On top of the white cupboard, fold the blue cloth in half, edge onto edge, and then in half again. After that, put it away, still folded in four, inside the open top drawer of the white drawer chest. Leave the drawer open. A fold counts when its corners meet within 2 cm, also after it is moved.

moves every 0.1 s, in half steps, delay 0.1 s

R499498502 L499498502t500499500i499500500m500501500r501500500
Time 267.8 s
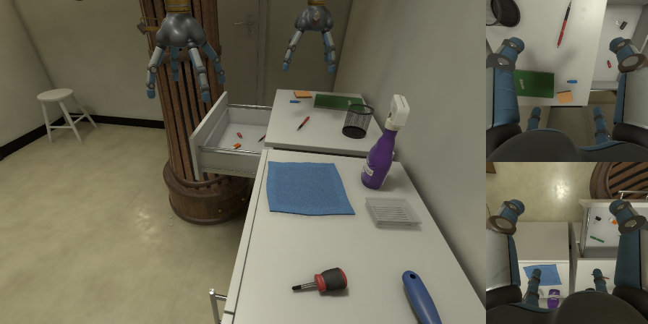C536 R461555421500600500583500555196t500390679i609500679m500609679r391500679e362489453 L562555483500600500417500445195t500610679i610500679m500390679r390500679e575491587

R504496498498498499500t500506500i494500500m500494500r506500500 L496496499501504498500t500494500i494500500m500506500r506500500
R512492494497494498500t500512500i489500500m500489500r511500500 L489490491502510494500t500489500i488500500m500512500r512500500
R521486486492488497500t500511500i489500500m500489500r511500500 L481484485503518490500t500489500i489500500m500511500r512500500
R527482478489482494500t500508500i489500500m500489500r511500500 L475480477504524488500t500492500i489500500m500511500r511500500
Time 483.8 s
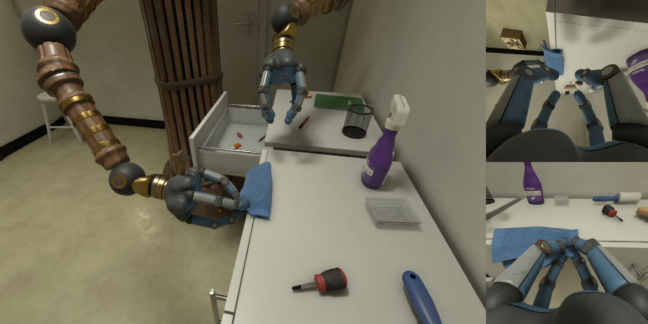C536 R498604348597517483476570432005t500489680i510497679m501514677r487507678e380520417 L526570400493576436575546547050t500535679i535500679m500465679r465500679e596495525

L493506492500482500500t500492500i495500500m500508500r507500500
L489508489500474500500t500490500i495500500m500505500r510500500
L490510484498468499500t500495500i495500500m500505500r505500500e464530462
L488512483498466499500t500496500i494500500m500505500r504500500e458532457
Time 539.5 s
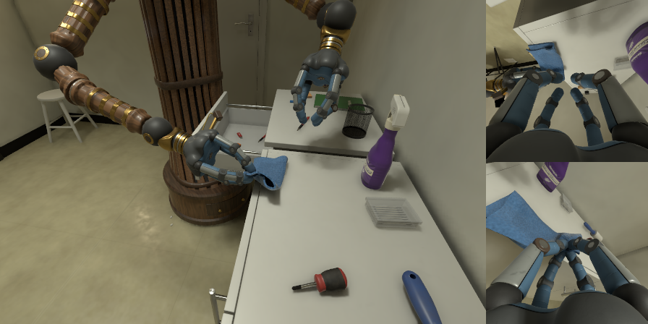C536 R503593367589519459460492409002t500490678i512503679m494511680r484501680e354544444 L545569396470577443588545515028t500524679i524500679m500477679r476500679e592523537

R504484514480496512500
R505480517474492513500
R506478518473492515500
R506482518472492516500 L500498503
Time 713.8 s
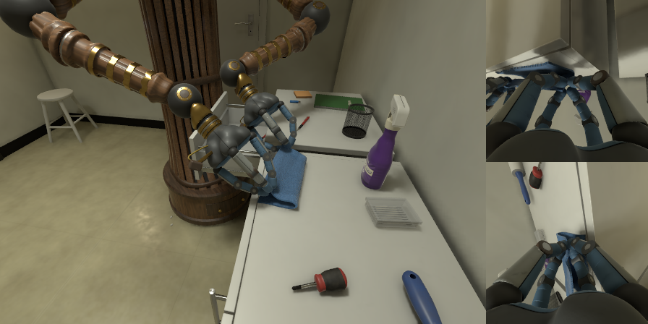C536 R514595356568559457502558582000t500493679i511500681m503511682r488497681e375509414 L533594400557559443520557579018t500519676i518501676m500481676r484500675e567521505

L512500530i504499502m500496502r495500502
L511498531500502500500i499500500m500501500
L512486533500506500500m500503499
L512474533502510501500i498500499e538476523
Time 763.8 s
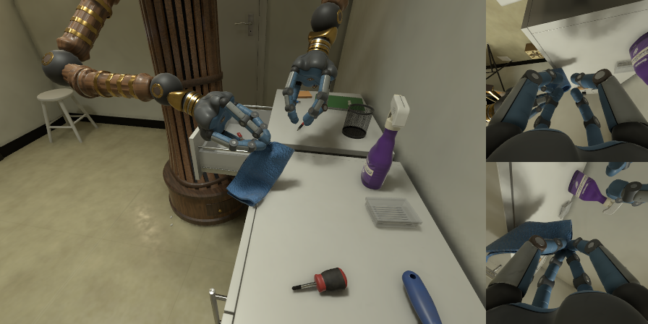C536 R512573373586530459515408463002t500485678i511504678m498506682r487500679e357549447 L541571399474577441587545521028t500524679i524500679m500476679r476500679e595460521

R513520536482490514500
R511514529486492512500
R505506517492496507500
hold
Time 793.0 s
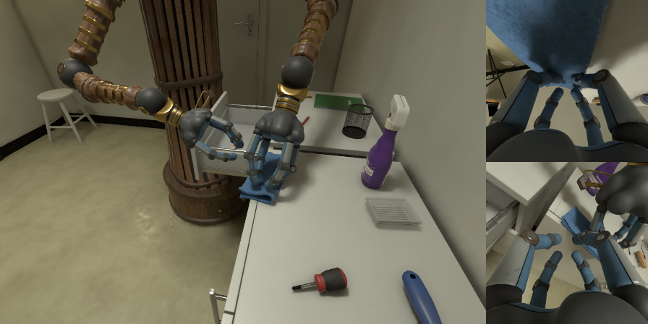C536 R494598400586546478470510405036t500472679i527500679m500528679r472500679e346561474 L514598363470579446589544514028t500524679i524500679m500476679r476500679e563497492

R496500486516510492500 L498500506499512502500t500502500i502501500
R497500485516510492500 L496500505499512502500e492522501
R495500483515512494500 L498500503500512500500
R494500485517512495500 L498496503
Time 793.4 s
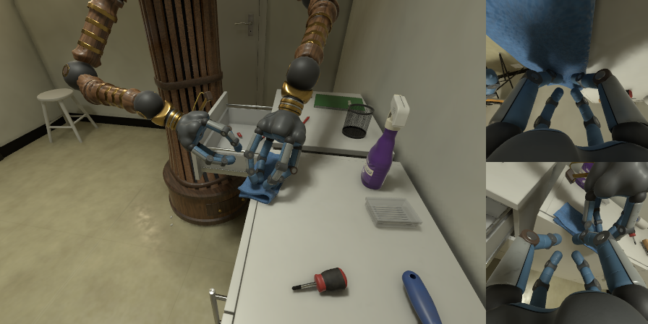C536 R493598396587544476463523410036t500472679i527500679m500528679r472500679e348563476 L513598364465579449590544506029t500525679i524500679m500476679r476500679e563501493

R496498486515512494500 L499488504
R497498488515510494500e510506500 L501472506t500501501
R497498488515510494500e510506497 L501460511i500500501
R496500486515512494500 L509458530500494500500t500499500i499500500
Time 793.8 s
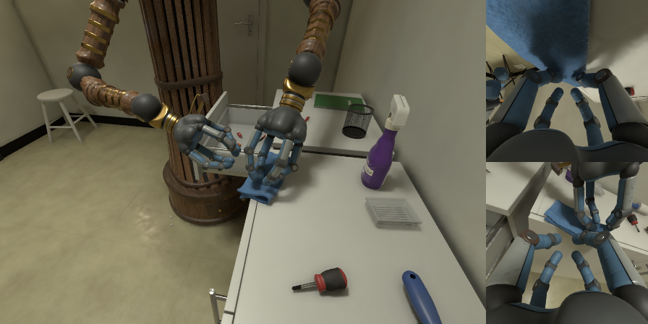C536 R491598392586543475458536417036t500472679i527500679m500528679r472500679e350565478 L513594364464579450590544504030t500526679i526500679m500476679r476500679e564500493

R496500486515512494500 L519464550501486498500t500498499
R497498488515510494500 L523470561501482498500i499500499e540420517
R496498486515510494500 L523476564503482500500e532416518
R496500486516512492500 L523480564503482500500e528430519
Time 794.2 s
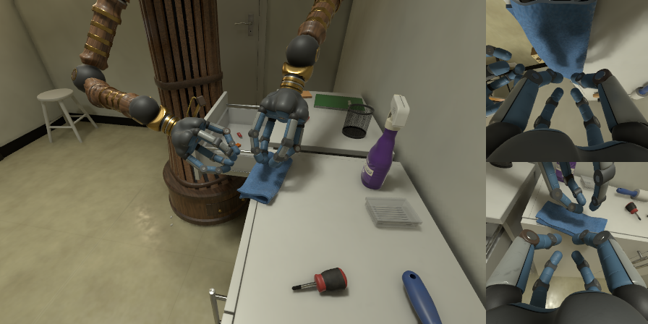C536 R490599388586542472453548426036t500472679i527500679m500528679r472500679e353567479 L518587375471579447589543514028t500524679i524500679m500476679r476500679e573484497

R496500486518512494500 L520480565503482500500e535464530
R496500486517512495500 L522480563503482500500e540484539
R497500488514510496500 L523478559503484500500e536488536
R497498490512510494500 L517484549503486500500e526490528
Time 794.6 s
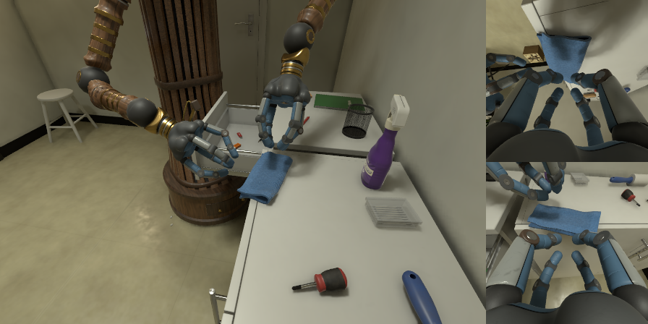C536 R489599385586542470450559437036t500472679i527500679m500528679r472500679e356569481 L523583388479580444587542527028t500524679i524500679m500476679r476500679e582472504

R496498492509508495500 L510488536502490501500
R498500496 L504494521
hold
R500498503500500500500
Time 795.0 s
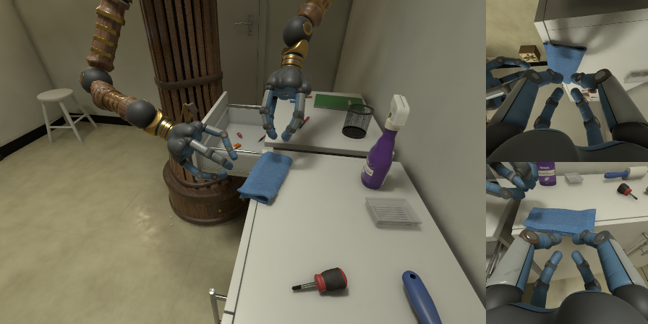C536 R489599383586541469449564443036t500472679i527500679m500528679r472500679e357570482 L526581394482581444585542533028t500524679i524500679m500476679r476500679e587471510

hold
L499500504501498498500
L495508509506494492500
L492516514511490486500
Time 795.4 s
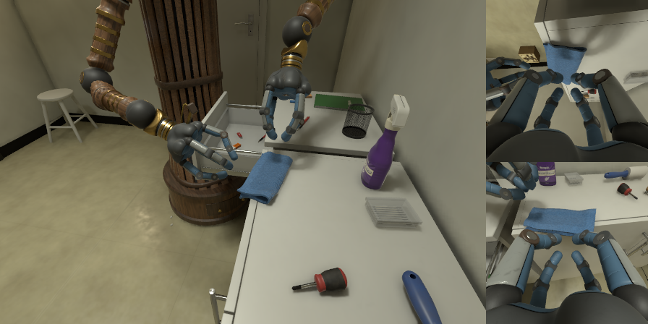C536 R489599383586541469449564443036t500472679i527500679m500528679r472500679e357570482 L526581394483582445585540534028t500524679i524500679m500476679r476500679e587471509

L492520514515486481500
L490520513515486478500
L489520514515486478500
L490522515516484480500
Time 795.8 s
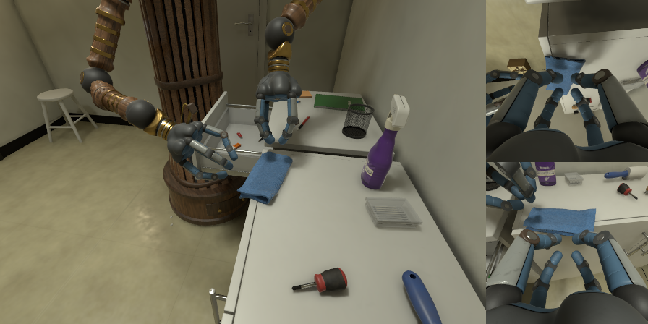C536 R489599383586541469449564443036t500472679i527500679m500528679r472500679e357570482 L524587397501588453586524546028t500524679i524500679m500476679r476500679e580470502

L492522514516486480500e443498453
Re504500495 L491526511512488481500e445504457
L493530509507492488500
L494534508
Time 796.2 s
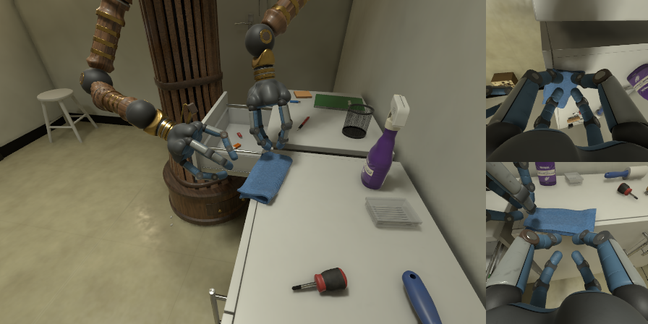C536 R489599383586541469449564443036t500472679i527500679m500528679r472500679e357571482 L523592400517591462583508555028t500524679i524500679m500476679r476500679e569470493

L499530504500500500500
L499520504
L500510503
hold
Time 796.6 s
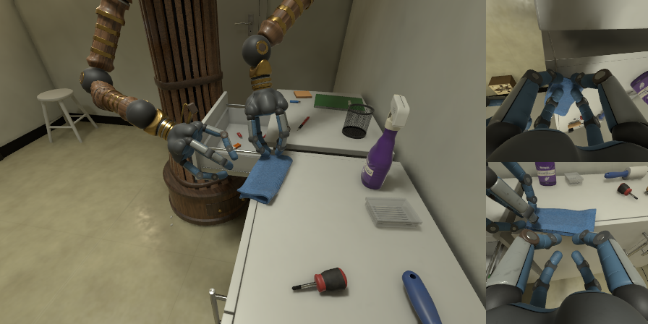C536 R489599383586541469449564443036t500472679i527500679m500528679r472500679e358570482 L523599400518591463583507556028t500524679i524500678m500476679r476500679e567475491

hold
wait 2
L498500503i500499501
hold
L495498503
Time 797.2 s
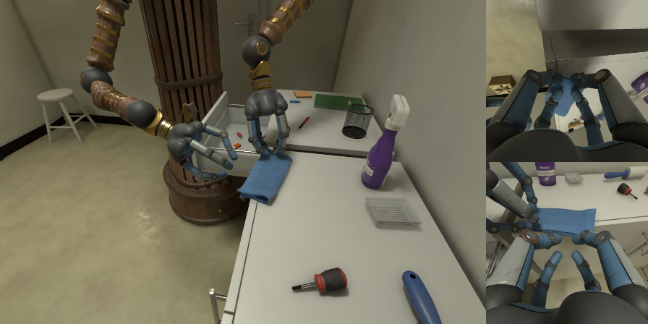C536 R489599383586541469449564443036t500472679i527500679m500528679r472500679e357570482 L522599400518591463583507556028t500524679i523500678m500476679r476500679e566475491

L493498505i502500501
L492498507
L491498505
L492498504
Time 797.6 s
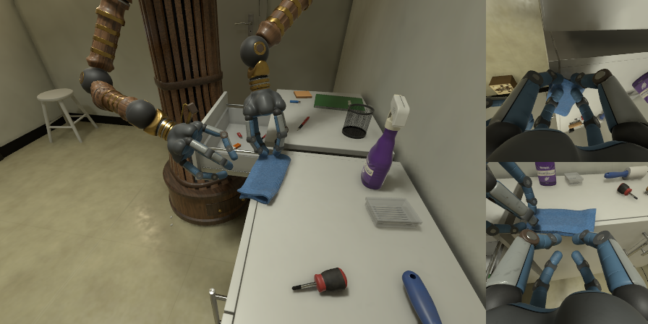C536 R489599383586541469449564443036t500472679i527500679m500528679r472500679e358570482 L521599401518591463583507556028t500524679i523500679m500476679r476500679e566475491

L493500505
L495500506i502500501e491500493
L496498505
L495498503
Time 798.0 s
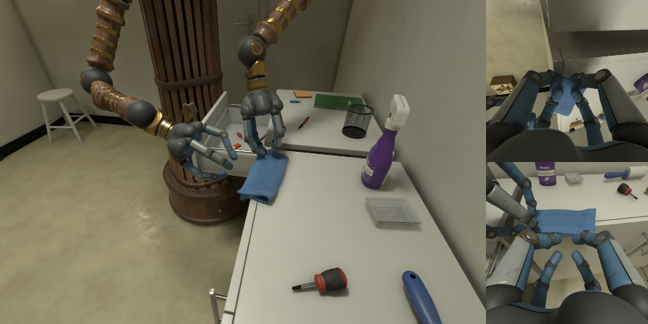C536 R489599383586541469449564443036t500472679i527500679m500528679r472500679e357571482 L519599401518591463583507556028t500524679i523500679m500476679r476500679e565475490

L498498503i502501501
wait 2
Li502500500
R499500504 L502496501
R497504508496498499500 L500492503
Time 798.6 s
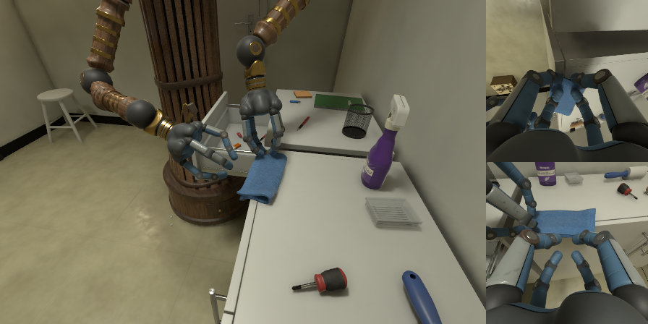C536 R489599383586541469449564443036t500472679i527500679m500528679r472500679e357571482 L519599401518591463583507556028t500524679i524500679m500476679r476500679e565475490

R496506512492496497500 L500488503
R494508513492496497500 L502484504
R494508513492496497500e490492503 L502476504i499500500
R496508515492496497500e485486493 L502468501
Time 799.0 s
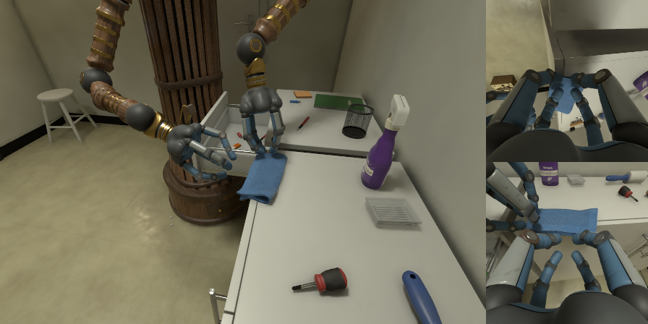C536 R488601385587538469451563439036t500472679i527500679m500528679r472500679e356571484 L519597402518591463583507556028t500524679i525500679m500476679r476500679e565473491

R494506513491496498500e480486490 L502468494498502503500
R494506513491494498500e481488488 L506476487493506512500
R496508515492494497500e485488490 L509482482488510519500
R497508513492496497500e488490493 L512488479485510522500
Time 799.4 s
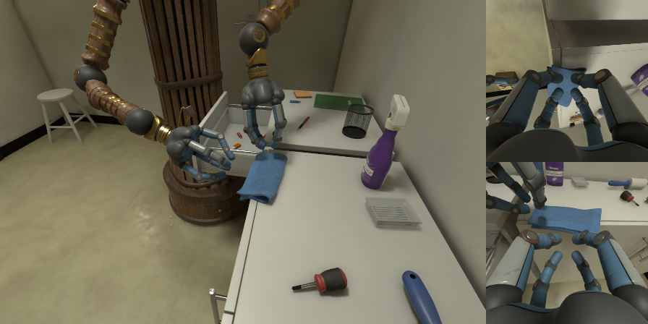C536 R487603387589534470455560434036t500472679i527500679m500528679r472500679e351568483 L519591400513591460583511554028t500524679i524500679m500476679r476500679e568470493

R496508515492496497500e492494497 L512490479485510522500
R494508513492494497500e496498499 L512490479485510522500
R496506512492494497500e499500502 L508490481487508520500
R495506509494496498500e500502500 L507492485490508515500
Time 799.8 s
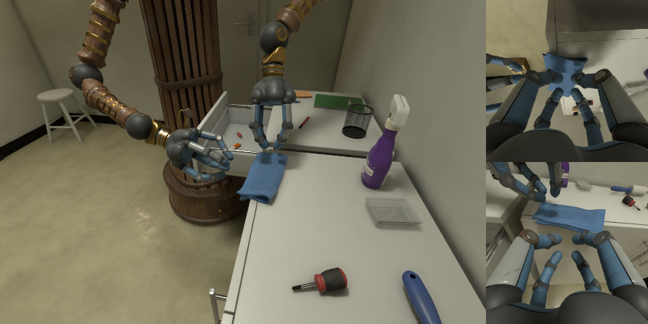C536 R486605390591530471459557429036t500472679i527500679m500528679r472500679e349566483 L521588394496587451584530546028t500524679i524500679m500476679r476500679e578473500

R497504508496498499500 L505494491493506509500
Re503500500 L502498497
L502498501499500502500
hold
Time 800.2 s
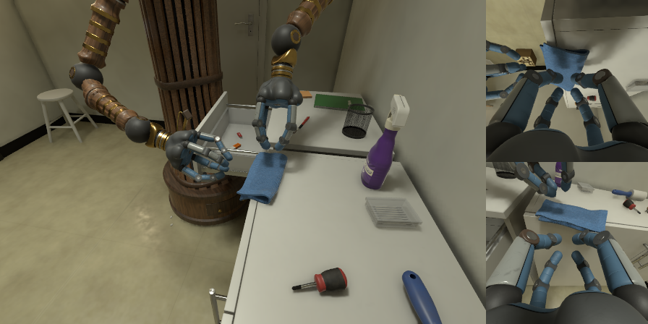C536 R485606391592528472461555426036t500472679i527500679m500528679r472500679e348566484 L521587391487584447583538541028t500524679i524500679m500476679r476500679e581475503

hold
R497496488503502500500e497490475 L500502490502506507500
R495494471506502499500e493478454 L503504474507510513500
R496494463507504498500e499480456 L504504465509512515500
